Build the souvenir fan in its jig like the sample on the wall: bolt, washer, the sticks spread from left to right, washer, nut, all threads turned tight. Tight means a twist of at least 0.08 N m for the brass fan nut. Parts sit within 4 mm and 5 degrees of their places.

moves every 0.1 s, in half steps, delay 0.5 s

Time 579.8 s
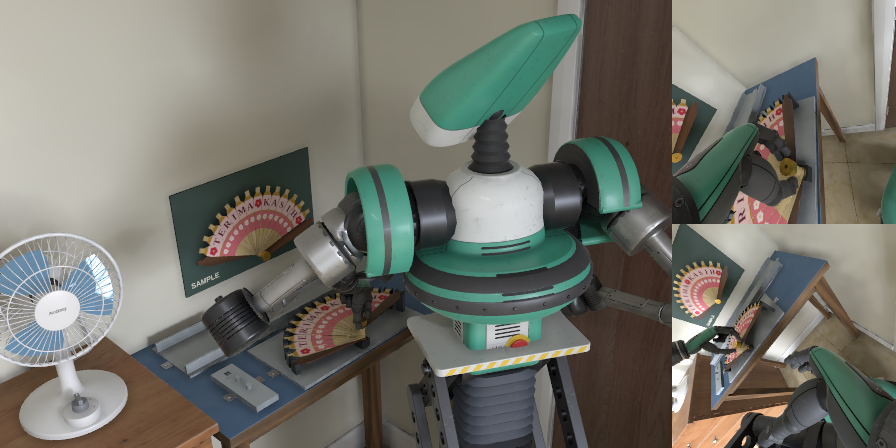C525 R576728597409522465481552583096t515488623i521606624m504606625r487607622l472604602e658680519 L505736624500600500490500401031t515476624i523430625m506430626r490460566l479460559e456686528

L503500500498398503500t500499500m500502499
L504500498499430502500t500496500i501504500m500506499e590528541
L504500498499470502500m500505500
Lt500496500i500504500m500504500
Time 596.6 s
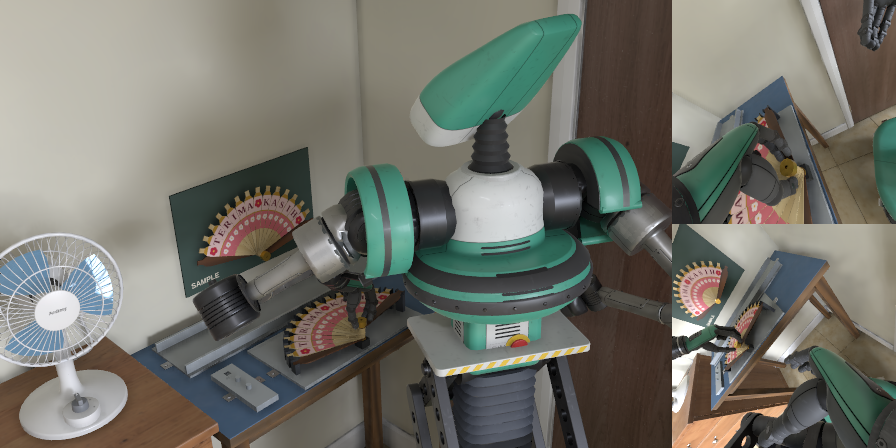C525 R576728597409522465481552583096t515488623i521606624m504606625r487607622l472604602e658680519 L505737624500600500453500412030t515476624i524430625m507430626r490459566l479461559e450679531

L501500498499392504500
L501500498499392504500
L503500500499400502500t500497500i500503500m500504500e598534566
L503500500499436502500t500495500i500505500m500506500
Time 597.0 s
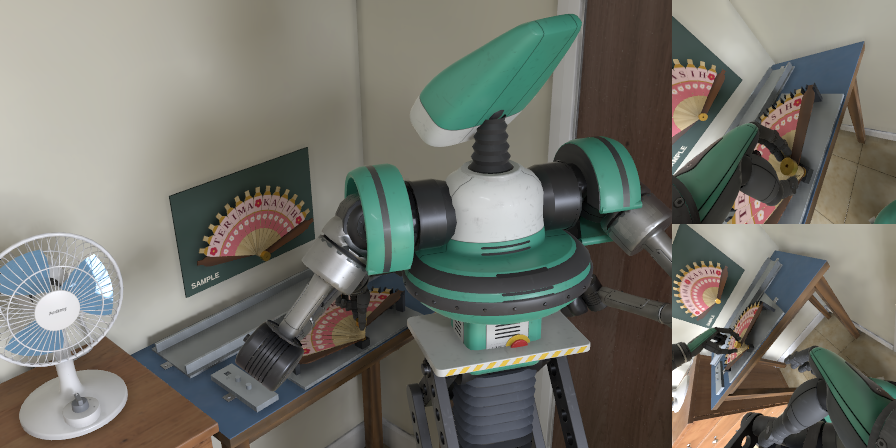C525 R576728597409522465481552583096t515488623i521606624m504606625r487607622l472604602e658680519 L504737624501600500537500407030t515476624i524430625m507430626r490459566l479460559e474699525

Li500505500m500506500
Lt500496500i500505500m500506500
Lt500501500i500505500m500506500
Lt500499500i500501500m500502499
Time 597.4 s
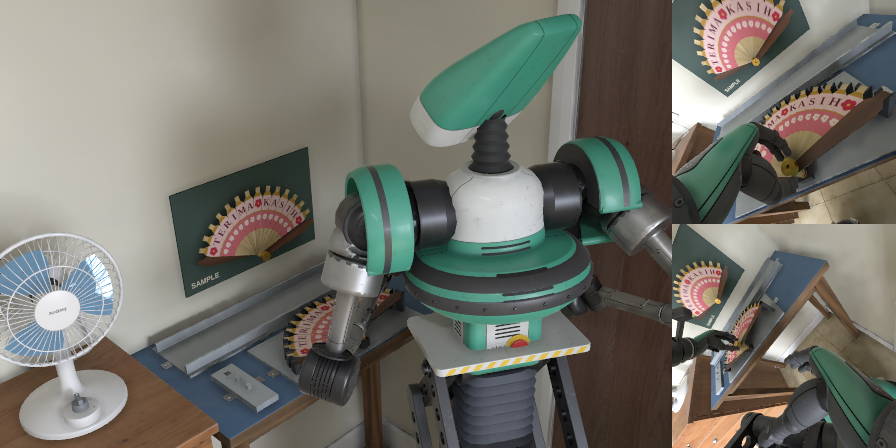C525 R576728597409522465481552583096t515488623i521606624m504606625r487607622l472604602e658680519 L504737624500600501587500450030t515475624i524431625m507431626r490459566l479460559e497710534

Lt500491498i499502499m500503498r500500499
Lt501483495i499504498m499505497r500500497l500500497
Lt502481494i499508497m499508496
L500500500r500500497
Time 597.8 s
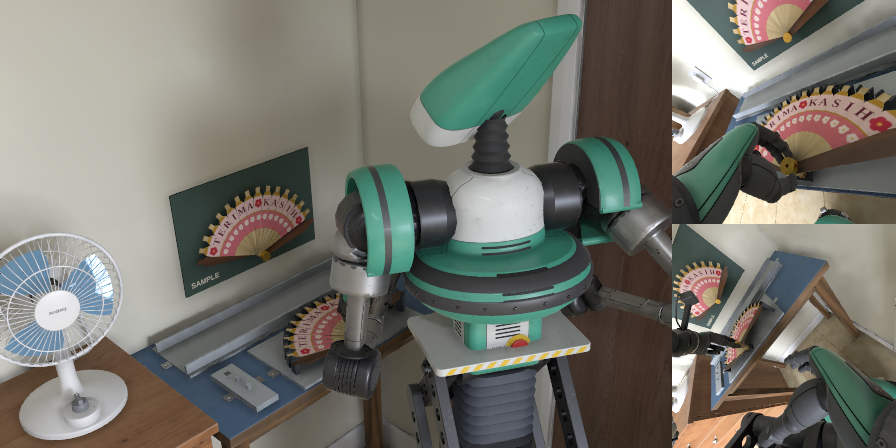C525 R576728597409522465481552583096t515488623i521606624m504606625r487607622l472604602e658680519 L504737624500600501594500467020t515472625i524436626m507437626r490459566l479460559e500711537

Lt501484495i498509497m500509496r500500497l501499498
L500500500500510500500m500508497l501499498
L499500502500548500500t501486496i499508498m500507498r500500497l500499498e445486473
L499500502500586500500t501489497i499507498m500505498l500500498
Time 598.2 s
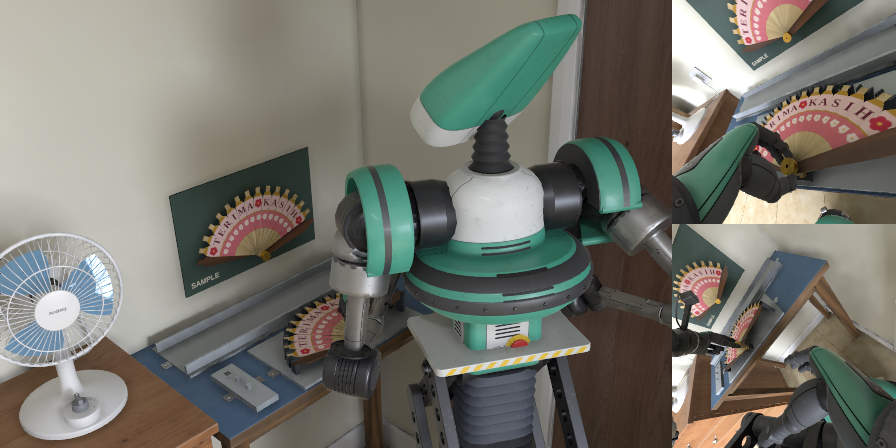C525 R576728597409522465481552583096t515488623i521606624m504606625r487607622l472604602e658680519 L504737624500600500594500467018t515470624i524437625m506438625r490460564l479460558e500711537

L498500499501606498500t501488497r500499497l500500498
L500502500501610498500t501486496i499508498m500505498l500499498e373436453
L502500501501610498500t500484496i499509498m500506498r500499498l500499498
L502500501500610497500t500484495i499510497r500499498
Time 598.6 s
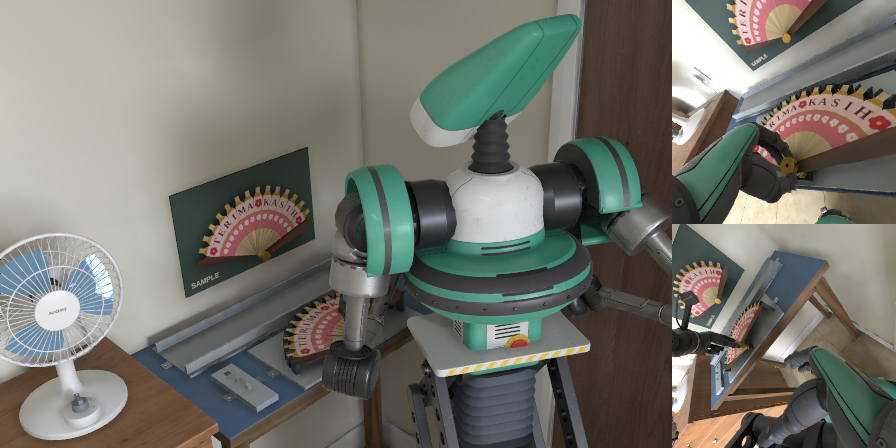C525 R576728597409522465481552583096t515488623i521606624m504606625r487607622l472604602e658680519 L504737624500600500592500461017t515470624i523437625m506439625r490460561l479459555e495710535

L502500501500608497500
L502500501500606497500t501484495m499507497r499499499
L500500500501604498500
L498500499501602498500
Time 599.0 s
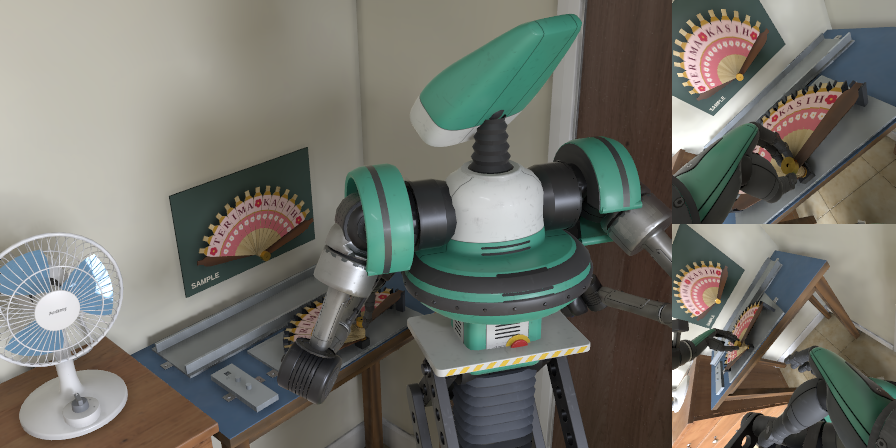C525 R576728596409522465481552583096t515488623i521606624m504606625r487607622l472604602e658680519 L504737624499600500542501409017t516470624i524437625m506440625r490459558l478459552e470698526

L497500500500598497500
L499500502500596497500
L502500501500598497500e510520553
L503500500500604497500
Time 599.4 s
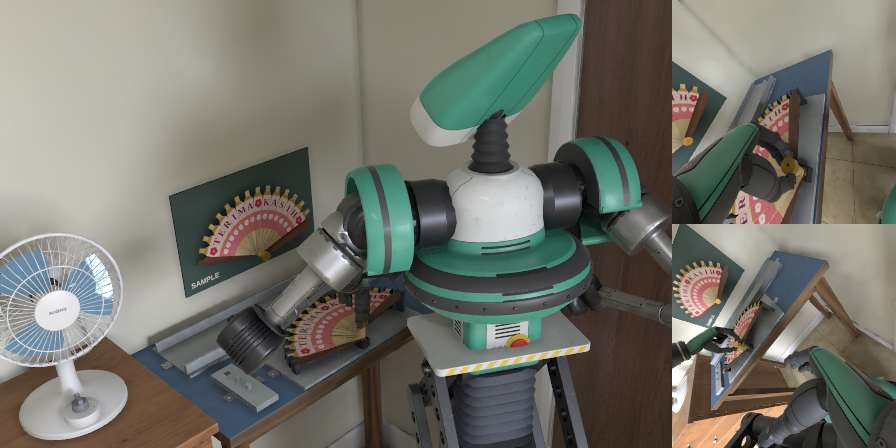C525 R576728597409522465481552583096t515488623i521606624m504606625r487607622l472604602e658680519 L505737624498600500459499409016t515470624i524437625m506440625r490458556l478458551e450678532

L503500500500608497500
L501500498498610499500
L501500498498610499500
L500500500500610500500
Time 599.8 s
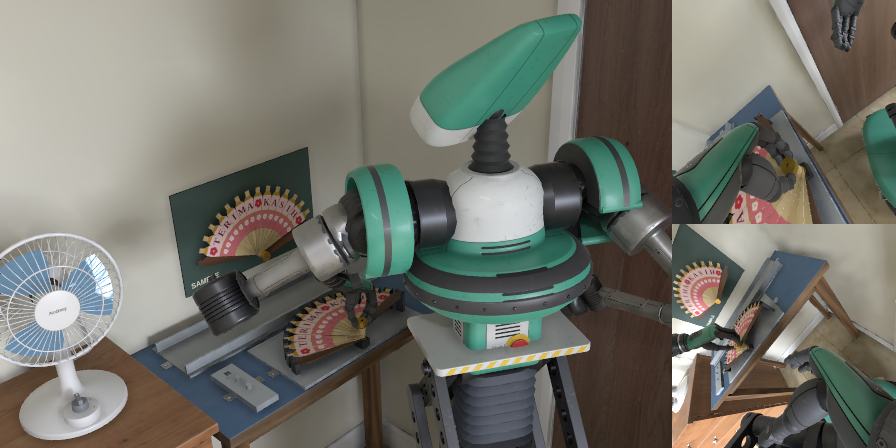C525 R576728597409522465481552583096t515488623i521606624m504606625r487607622l472604602e658680519 L505737624498600501414499449016t515470624i524437625m506440625r490458556l478458551e446674542

L502500501500610500500
L500500500499600502500
L500500500499564502500
L500500500499526502500t501489497i498507498m500504499e503492522
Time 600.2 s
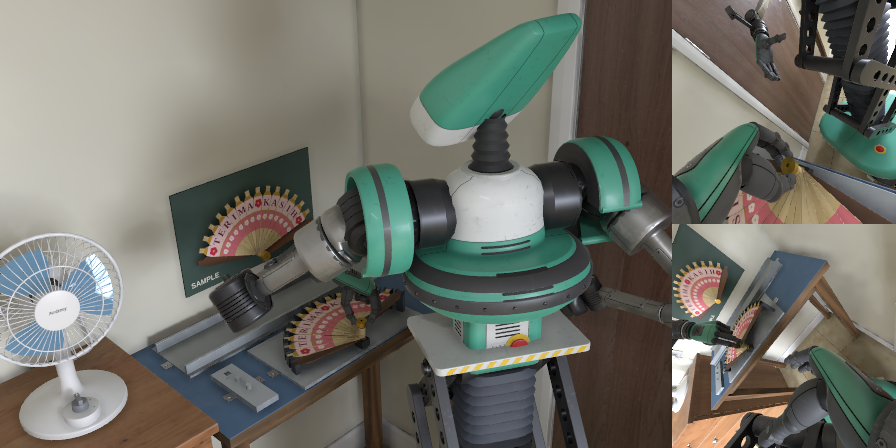C525 R576728597409522465481552583096t515488623i521606624m504606625r487607622l472604602e658680519 L505737624499600501402499522016t515470624i524437625m506440625r490458556l478458551e453681558

Lt500497499i500502499m500501499
L498500499500500500500t500501500i500499500m500499500
Lt500501500i500499500m500499500
L500500500500488500500t500501500i500498500m500498500
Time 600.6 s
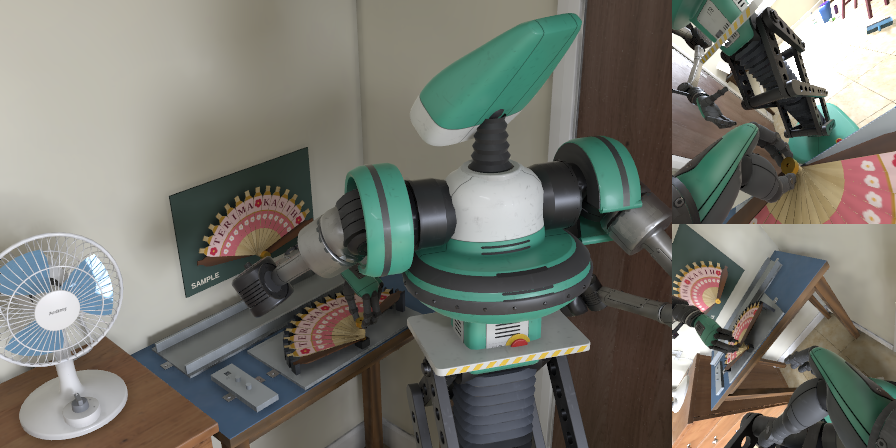C525 R576728597409522465481552583096t515488623i521606624m504606625r487607622l472604602e658680519 L505737624500600500442500581016t515470624i524437625m506440625r490458556l478458551e460682573

L500502500502450501500t500502500i500498500m500497500
L500502500502414501500t500505500i500495500m500493500r500501502l500501501
L498500499500396500500r500500504
L498500499500392500500r500501503l501502505
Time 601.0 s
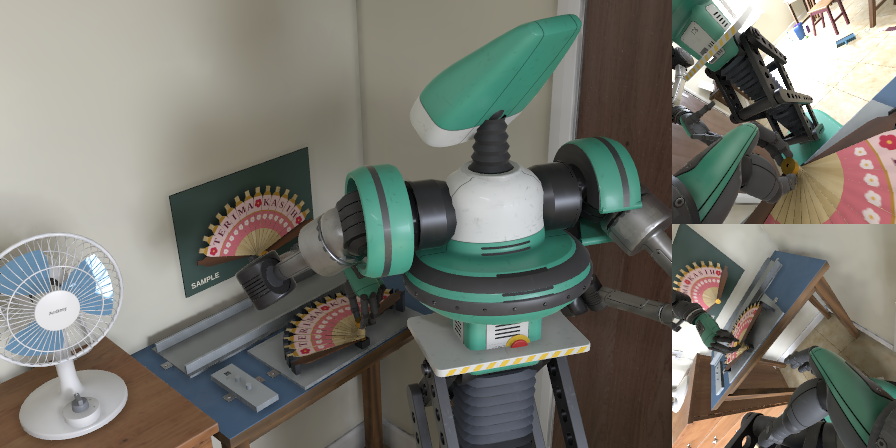C525 R576728597409522465481552583096t515488623i521606624m504606625r487607622l472604602e658680519 L505737624500600500446500584019t515472624i524436625m506439625r490458556l478458551e459681574

L499500502500392500500t501500500m500498500r500501506l501501504
L499500502500392500500e462464415
L499500502501392498500r500501505l500500502
L497500500503392500500r500500502
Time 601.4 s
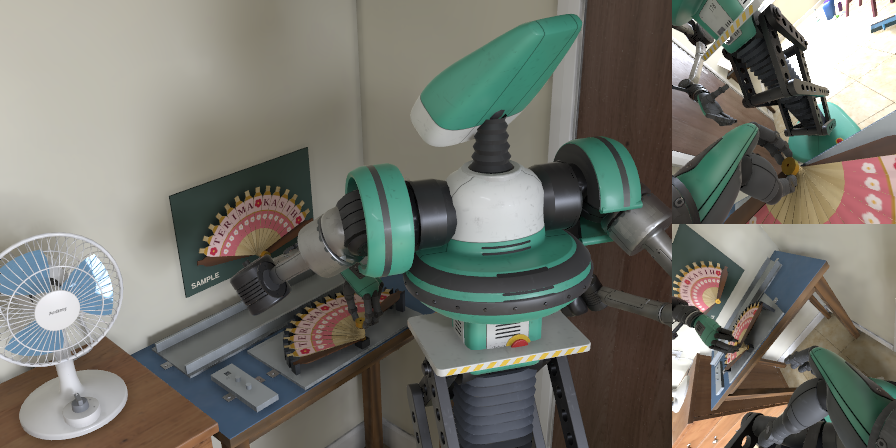C525 R576728597409522465481552583096t515488623i521606624m504606625r487607622l472604602e658680519 L505737624499600501417499556027t514475624i524432626m506433625r490458557l478459552e454681563

L500500500503394500500r500500502l500500502e487474435
L503500500503396500500e514516433
L503500500500396500500l500500502e538550434
L500500500500396500500
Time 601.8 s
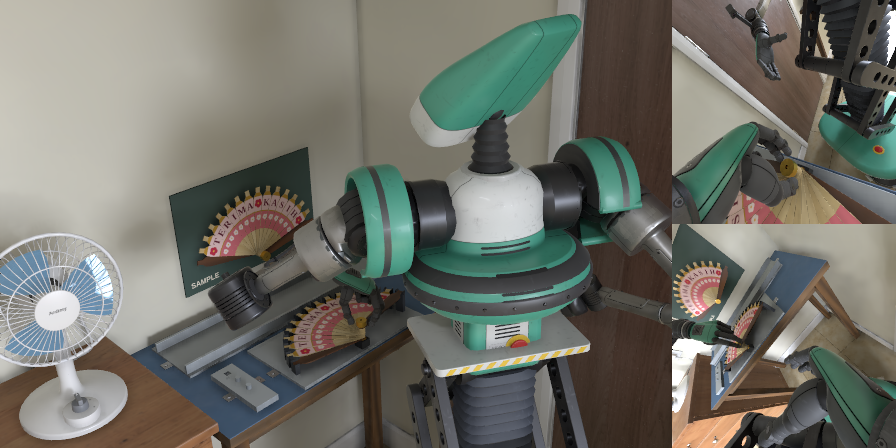C525 R576728597409522465481552583096t515488623i521606624m504606625r487607622l472604602e658680519 L505737624499600500404499474031t515476624i524430626m506430625r490460564l479460556e446675547

L497500500502394501500
L497502500502392504500
L497500500500392503500
L500498500500392503500
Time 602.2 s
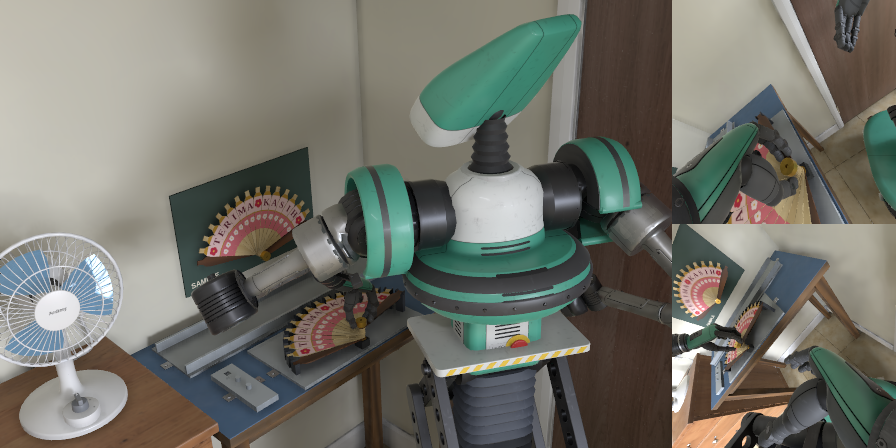C525 R576728597409522465481552583096t515488623i521606624m504606625r487607622l472604602e658680519 L505737624500600499446499416031t515476624i524430626m506430625r490460566l478460559e448676533

L501500498500392503500
L500500500499390504500
L500500500498390503500e622552558
L503498500499400502500t500498500i499504500m500503500e596534566
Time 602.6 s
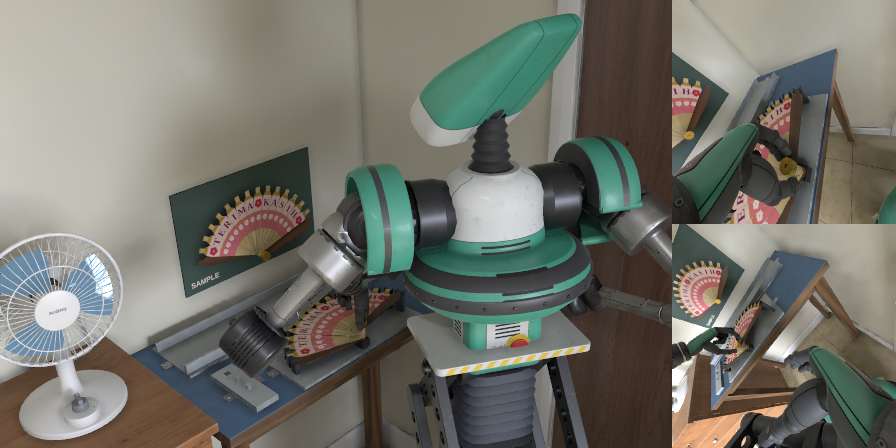C525 R576728596409522465481552583096t515488623i521606624m504606625r487607622l472604602e658680519 L505737624500600500509500400031t515476624i524430626m506430625r490460566l478461559e466694525

L503498500500436503500t500495500i499506500m500505500
Li500506500
Lt500496500i500506500m500505500
L500500500500502500500t500501500i500506500m500505500
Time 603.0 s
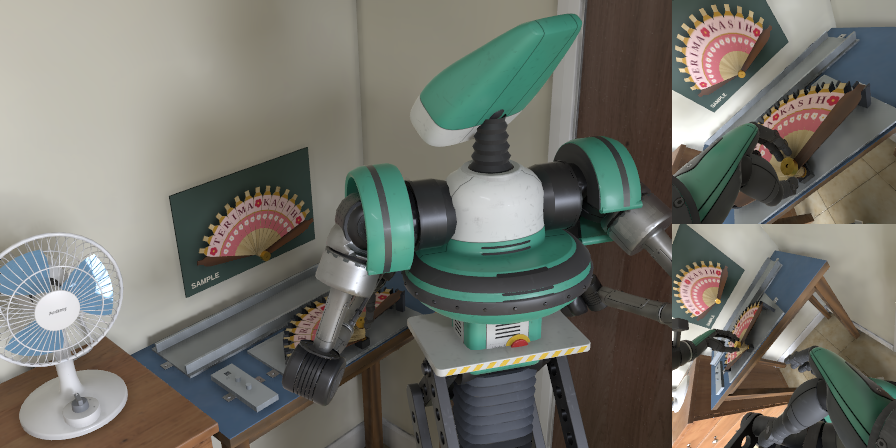C525 R576728597409522465481552583096t515488623i521606624m504606625r487607622l472604602e658680519 L504737624500600500576500435031t515476624i524430626m506430625r490460566l478461559e492708531

L500502500i500501500m500505500
Lm500505500
Li500499499m500505500
Lt500495499i499505499m500501499
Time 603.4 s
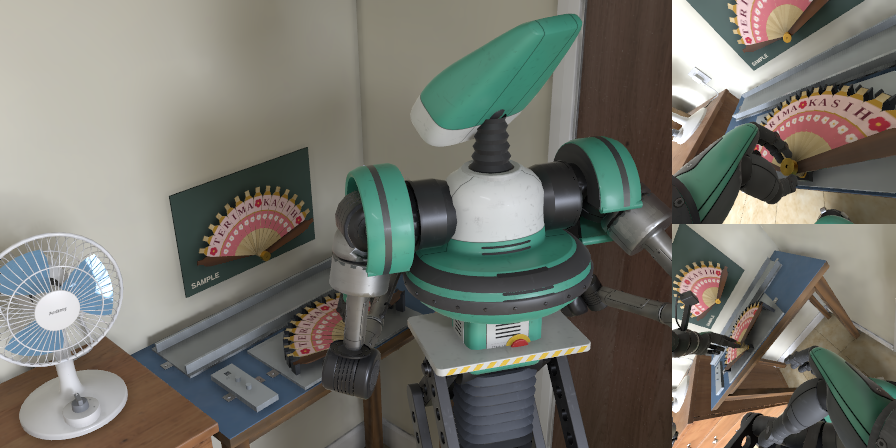C525 R576728597409522465481552583096t515488623i521606624m504606625r487607622l472604602e658680519 L504737624499600501595501467022t515472624i524436626m506435625r490460566l478461559e499710537

L500500500t500490498i499507498m500502498r500500497l501500498
L500500500500508500500t501488498i499507499m500503498
L499500502500544500500t501488497i499507498m500504498r500500497l501499497e450488477
L499502502500582500500t501488497i499508498r500500497
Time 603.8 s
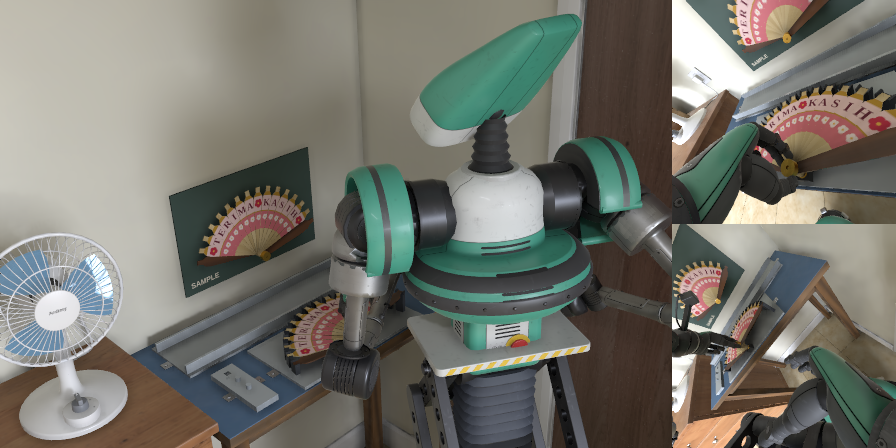C525 R576728597409522465481552583096t515488623i521606624m504606625r487607622l472604602e658680519 L504737624500600501594501467020t515474624i524437626m506441626r490460566l478461559e499710537

L500502500500604500500t501488497m500505498r500500497l501500498
L500502500500608497500t501486496i498509497r500500497l500500498e374438454
L500502500500610497500t501484495i498510496m500506497r500500497l500500498
L500500500500610497500i498511496l500500498
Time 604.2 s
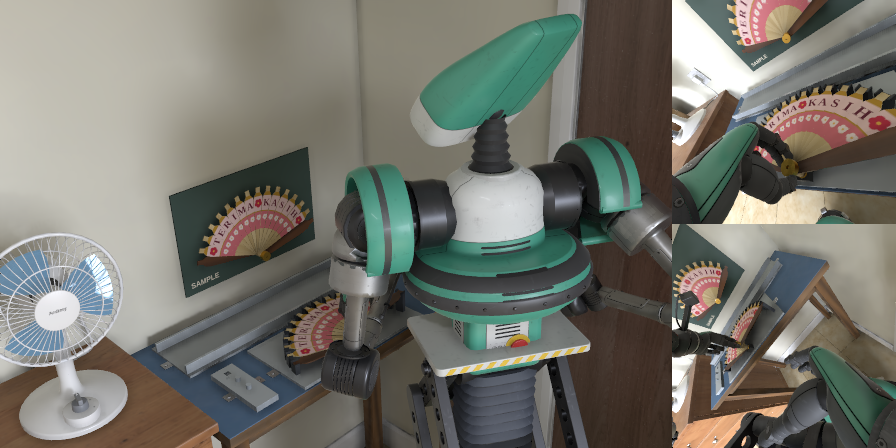C525 R576728597409522465481552583096t515488623i521606624m504606625r487607622l472604602e658680519 L504737624500600501592501462017t515472624i524438626m506441625r490460564l479460558e495709535

L503500500501610498500r500499497l500499498
L503500500501608498500l500499498
L500500500500604497500
L499500502500600497500
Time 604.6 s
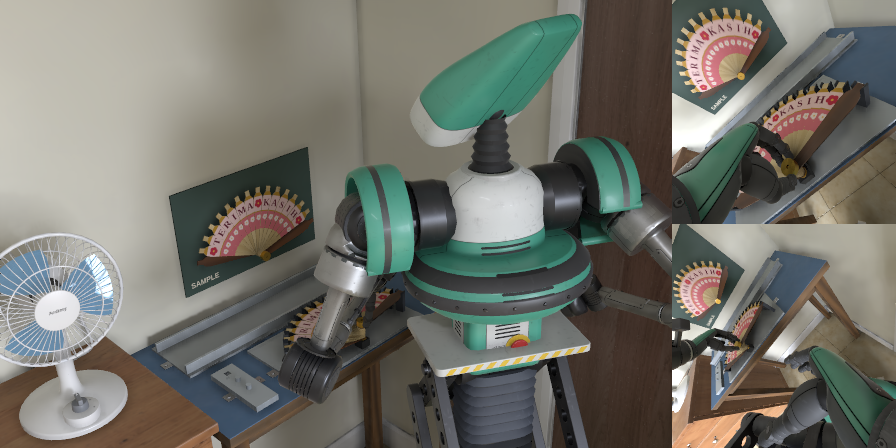C525 R576728596409522465481552583096t515488623i521606624m504606625r487607622l472604602e658680519 L504737624499600500535500406016t515471624i524438626m506441625r490460560l479460554e471698527

L499500502500596497500r500499499l500499499
L499500502500596497500
L500500500500600497500
L500500500500604497500r500498499
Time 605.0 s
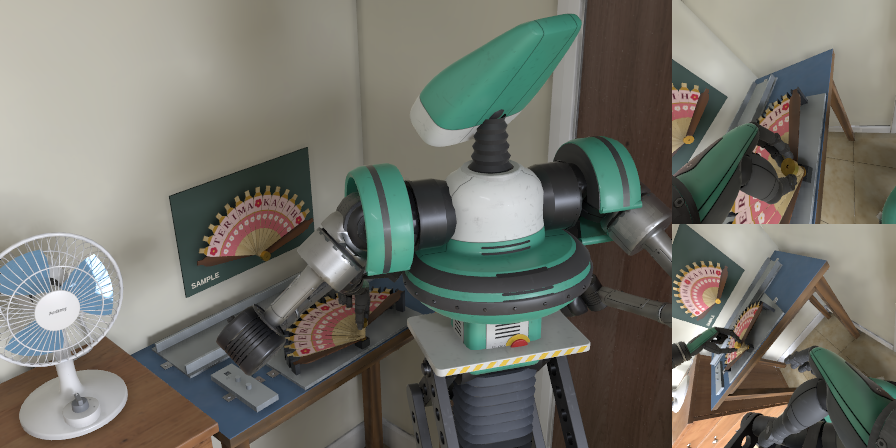C525 R576728597409522465481552583096t515488623i521606624m504606625r487607622l472604602e658680519 L505737624498600500460499408016t515471624i524439626m507441624r490459557l478459552e450678532

L503500500500608497500
L503500500500610497500
L502500501498610499500
L500500500500610500500
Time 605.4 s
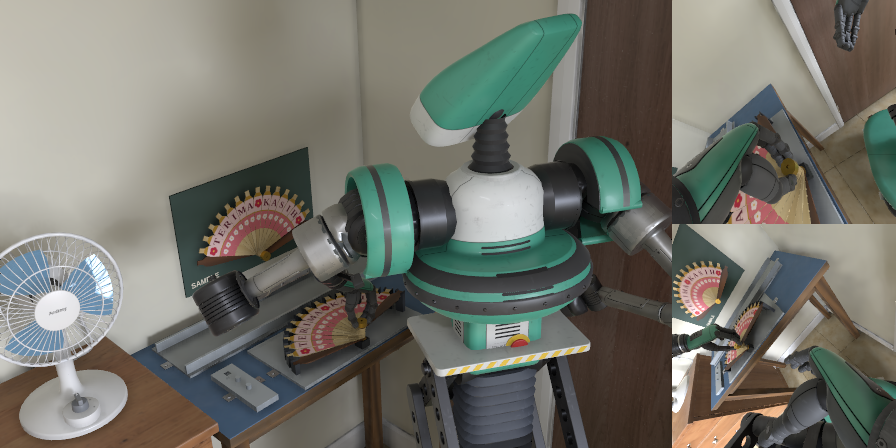C525 R576728597409522465481552583096t515488623i521606624m504606625r487607622l472604602e658680519 L505737624498600500415499447016t515471624i524439626m507441624r490458556l478458551e446673542

L500500500500610500500
L500500500499604502500
L502498501499568502500
L500498500499528502500t502488497i499508498m499504499e507494523
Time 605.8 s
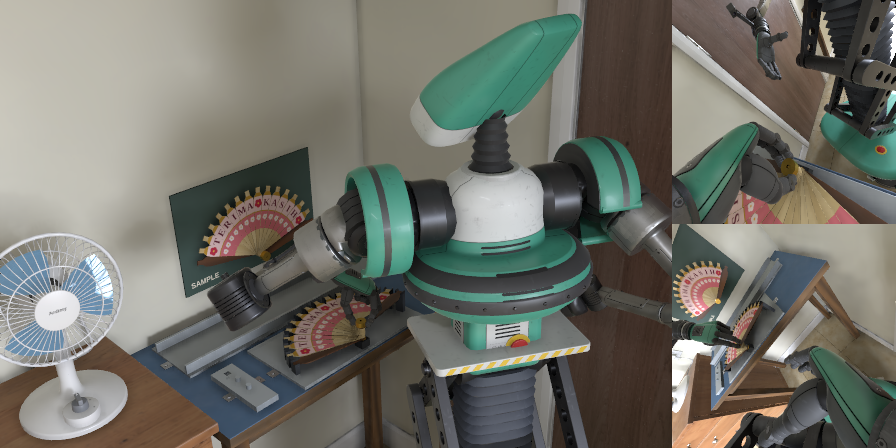C525 R576728597409522465481552583096t515488623i521606624m504606625r487607622l472604602e658680519 L505737624500600501404500530016t515471624i524439626m507441624r490457556l478458551e452680558

L498500499499506502500t501496499i500503499m500502499
L498500499500502500500t500501500i500499500m500500499
L500500500500500500500t500501500m500499500
L500500500500490500500t500501500i499498500m500498500
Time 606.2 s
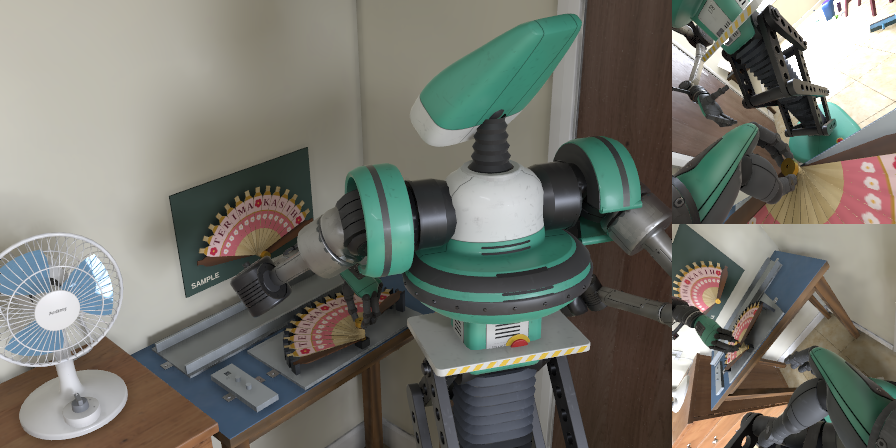C525 R576728597409522465481552583096t515488623i521606624m504606625r487607622l472604602e658680519 L505737624500600501441499581016t515471624i524439626m507441624r490457556l478458551e459682573

L502502501500454500500t500502500i500498500m500497500
L500502500500418500500t500505500i500494500m500493500r500501501l500501501
L498500499500396500500t500504500m500492501r500501502l501502504
L498500499500392500500t500501500r500502506l500501503
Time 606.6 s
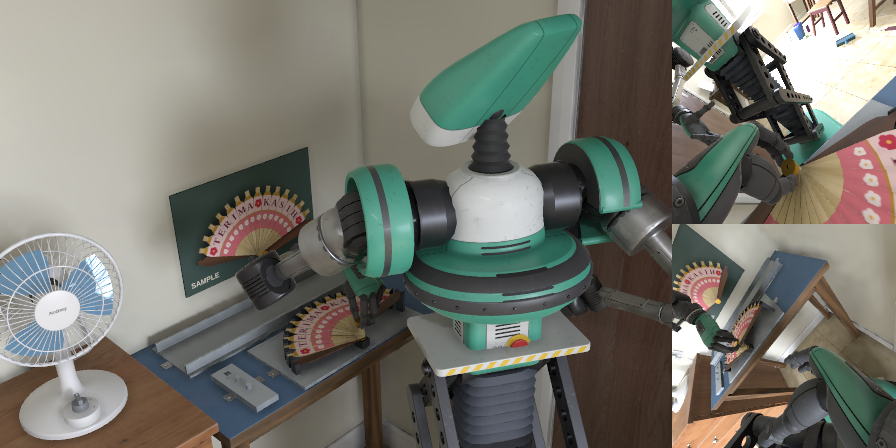C525 R576728597409522465481552583096t515488623i521606624m504606625r487607622l472604602e658680519 L505737624500600501447500585019t515473624i524437626m506441624r490457556l478458551e459681574

L500500500500392500500t500499500r500501504l501502505e459472413
L499502502500392500500r500501507l500500503
L499500502502392501500r500501505l500500503
L497500500502392501500r500501503l500500502
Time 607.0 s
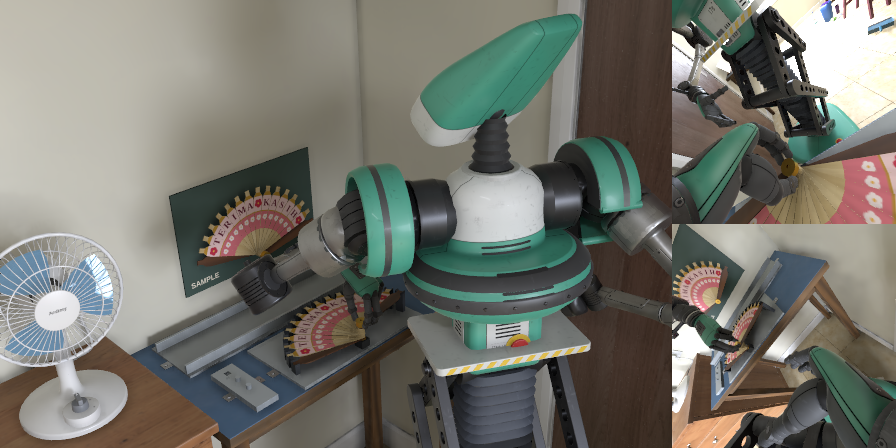C525 R576728597409522465481552583096t515488623i521606624m504606625r487607622l472604602e658680519 L505737624499600500418499558028t515477624i524433626m506435625r490457556l478458551e454681564

L500500500503396500500r500500501e483470437
L503500500501400498500e510510435
L503500500501400498500l500500501e531542433
L500500500502398501500
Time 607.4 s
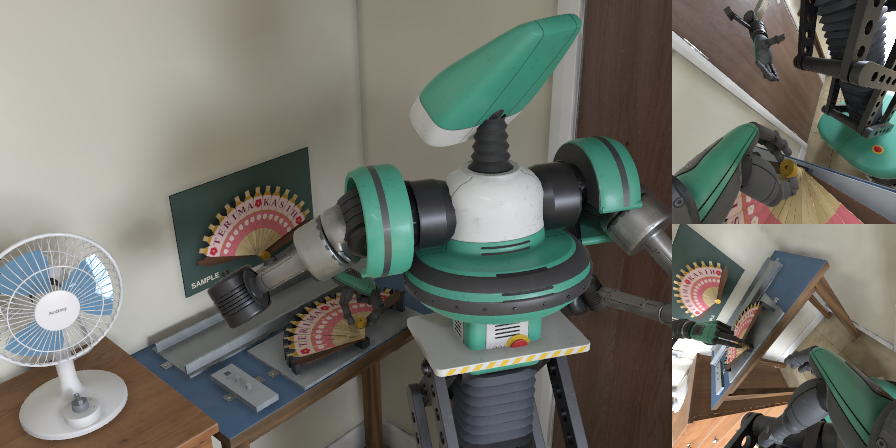C525 R576728597409522465481552583096t515488623i521606624m504606625r487607622l472604602e658680519 L505737624499600500401499485031t515476624i524431626m506431625r490459563l478460557e446675547

L500500500502394501500
L497500500502392501500l501501501
L497500500500392503500
L500500500499392504500
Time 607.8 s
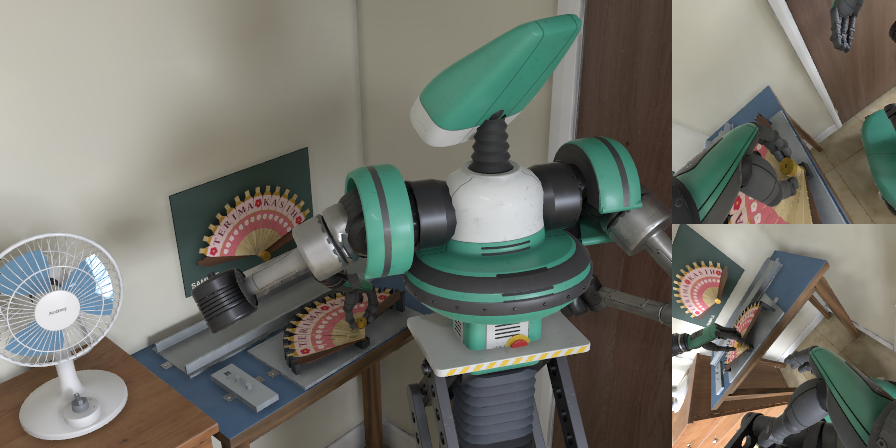C525 R576728597409522465481552583096t515488623i521606624m504606625r487607622l472604602e658680519 L505737624500600499443499418031t515476624i524431626m506431625r490460565l478460559e447675534

L501500498500392503500
L500500500500390503500
L500500500499392502500
L503498500498396503500t500499500i500504499m500502500e607540567
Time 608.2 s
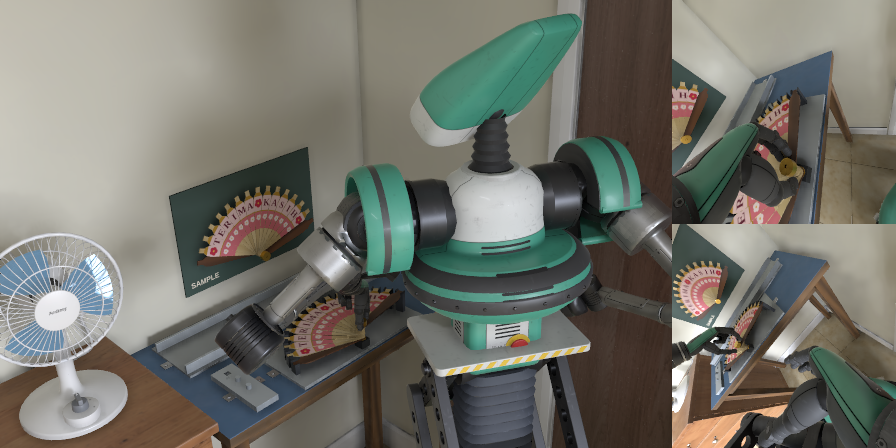C525 R576728597409522465481552583096t515488623i521606624m504606625r487607622l472604602e658680519 L505737624501600500505500400031t515476624i524431626m506431625r491459566l479461560e464693526

L503498500498428503500t500495500i500507499m500505500e560520556
L503500500500468503500i500506500m500505500
Lt500496500i500504500m500505500
L500502500500502500500t500501500i499500500m500505500
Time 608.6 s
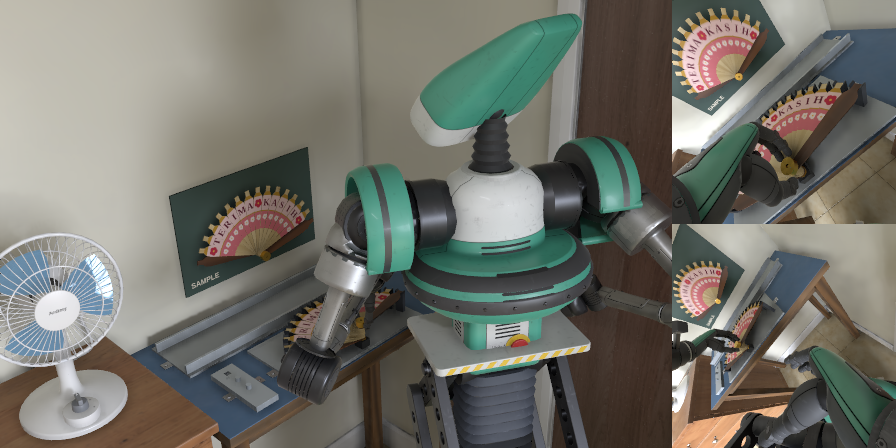C525 R576728597409522465481552583096t515488623i521606624m504606625r487607622l472604602e658680519 L504737624501600501579500439031t515476624i524431626m506431625r491459566l479461560e491708531

L500500500m500505500
Lt500499500i500501500m500501500
Lt500493499i500504500m500501499l500500499
Lt500491498i500505499m500503498r500500497l500500497
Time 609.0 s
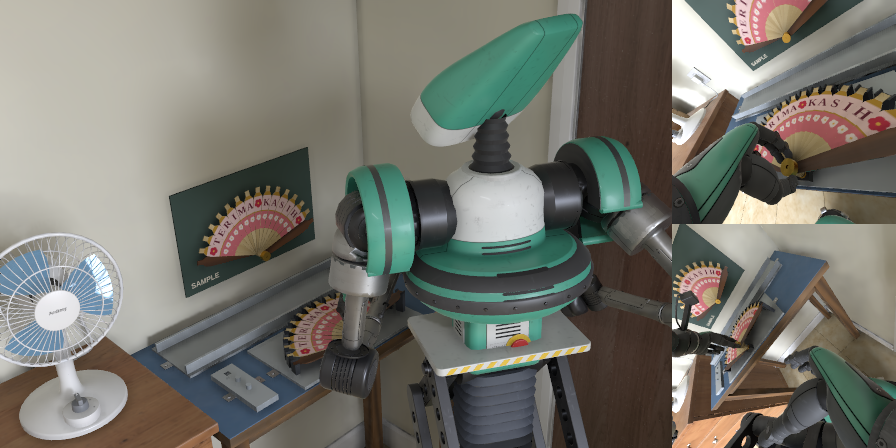C525 R576728597409522465481552583096t515488623i521606624m504606625r487607622l472604602e658680519 L504737624500600501595501467022t515473624i524436626m506436625r491459566l479461560e498710537

Lt500491498m500504498l501500497
Lt501491498i499506498m500505498r499500497
Lt501490498r499500497l501499497
L500500500500502500500t501489497i499507498
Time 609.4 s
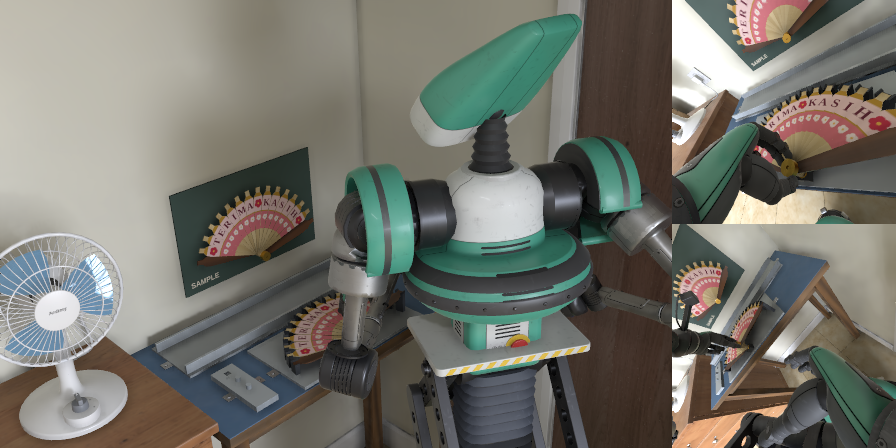C525 R576728597409522465481552583096t515488623i521606624m504606625r487607622l472604602e658680519 L504737624500600501594501466021t515474624i524437626m506439626r491459566l479461560e498710537

L500500500500526500500t501488497r500500497l500500498
L500502500500552500500m499505498r500499497l500500498
L500502500500568500500i498507498l500500498
L500502500500572500500t501488497r500499498l500499498e417468464
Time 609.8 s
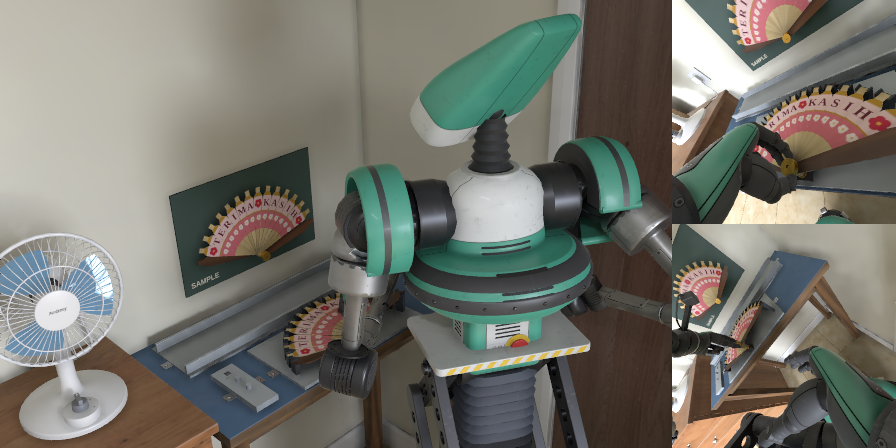C525 R576728597409522465481552583096t515488623i521606624m504606625r487607622l472604602e658680519 L504737624500600501594501466018t515472624i524437626m507440625r490460562l479461556e498710537

L500502500500572500500t501486496i498508497m500505498r500499498
L500502500500572497500t502484495i499509497m500506497l500499499
L500500500500572497500r500499499l500499499
L500500500501572498500r500499499
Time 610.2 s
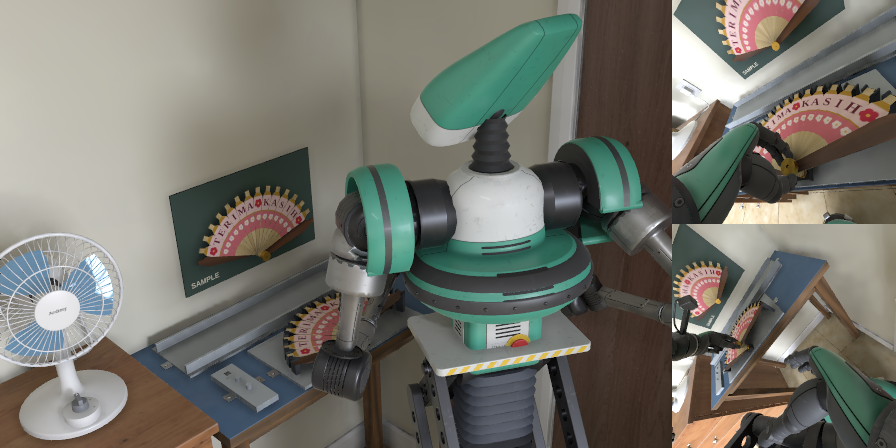C525 R576728597409522465481552583096t515488623i521606624m504606625r487607622l472604602e658680519 L504737624499600500580501440017t515471624i524437626m506440625r490459558l479460553e489708532

L499500502501572498500t501485496i498510497l500499499
L499500502501572498500
L499500502501572498500
L502500501498572499500
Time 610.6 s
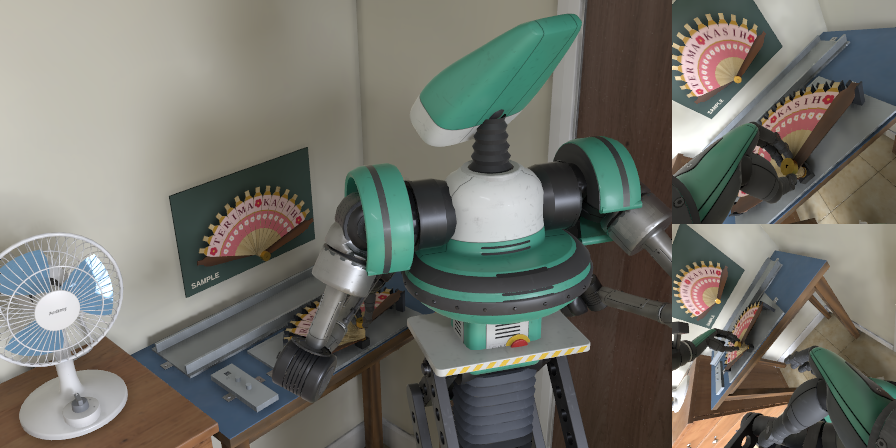C525 R576728597409522465481552583096t515488623i521606624m504606625r487607622l472604602e658680519 L505737624499600500545500411017t516471624i524437625m506440625r490458557l478459552e472699527

L502502501498572499500
L499500502500572497500
L499500502501572498500t500484495m500505499
L499500502501572498500
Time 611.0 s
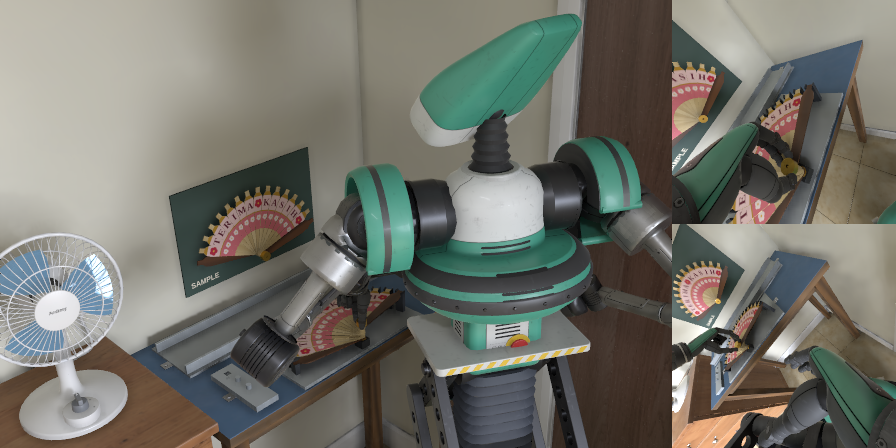C525 R576728597409522465481552583096t515488623i521606624m504606625r487607622l472604602e658680519 L505737624499600501495501400017t516471624i524437625m506441624r490457556l478458551e456686527

L500500500501572498500
L500500500498572499500
L502500501498572499500
L502500501498572499500
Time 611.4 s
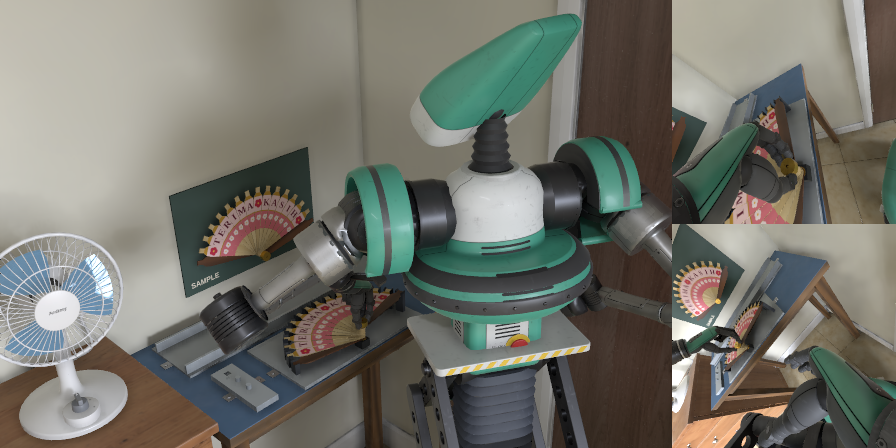C525 R576728597409522465481552583096t515488623i521606624m504606625r487607622l472604602e658680519 L505737624499600500446500416017t516471624i524437625m506441624r490457556l478458551e446674535

L501500498501574498500
L501500498501574498500
L501500498500572500500
L500500500499572502500
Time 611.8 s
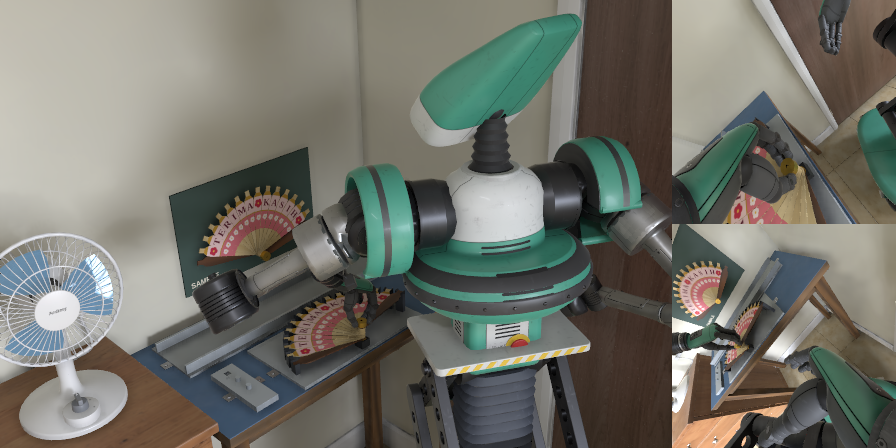C525 R576728597409522465481552583096t515488623i521606624m504606625r487607622l472604602e658680519 L505737624499600500412499453017t515470624i524437625m506440625r490457556l478458551e446674543

L500500500500572500500
L501500498500572500500
L501500498500572500500
L501500498499570502500
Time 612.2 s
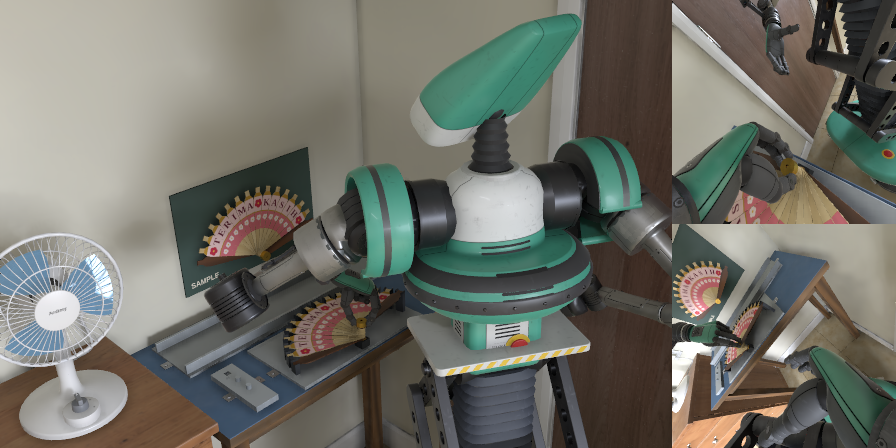C525 R576728597409522465481552583096t515488623i521606624m504606625r487607622l472604602e658680519 L505737624500600501400500509017t515470624i524437625m506440625r490457556l478458551e450679553

L500500500499548502500t496485496m501504498
hold
L500500500500500500500
Lt494486495i498512496
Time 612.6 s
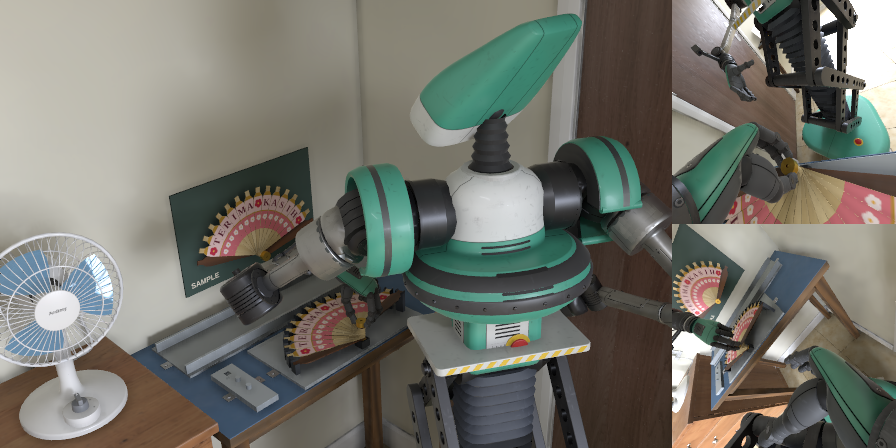C525 R576728597409522465481552583096t515488623i521606624m504606625r487607622l472604602e658680519 L505737624500600501414499552016t518470624i524437625m505441625r490457556l478458551e455682565

hold
Lt493485495i498511496
hold
Lt494486496
